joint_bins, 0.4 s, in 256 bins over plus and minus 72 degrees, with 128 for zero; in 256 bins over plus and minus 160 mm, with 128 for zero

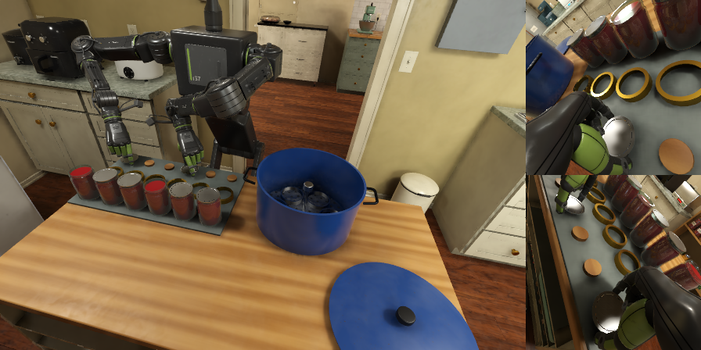R joints 70 80 -101 129 59 -33 12, 343 -233 25, -1 1 -100, 68 73 0, 42, tips 15 8 125, 15 85 125, 6 43 74, -10 40 66, -22 39 59. L joints 86 -2 -116 114 66 -106 167, 324 15 25, 1 2 -100, -68 -73 -2, 42, tips 15 -7 125, 15 -85 125, 6 -44 72, -10 -40 64, -22 -39 58. Torso joints 465. Base. Camera 995 482 596, -77 -21 -60, -30 95 5

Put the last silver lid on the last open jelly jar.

131 130 130 130 134 124 125 107 128 128 128 128 128 128 128 128 127 128 129 126 128 128 128 131 129 131 130 131 126 127 105 128 128 128 128 128 128 128 128 128 128 128 128 128 128 128 128 128 128 128
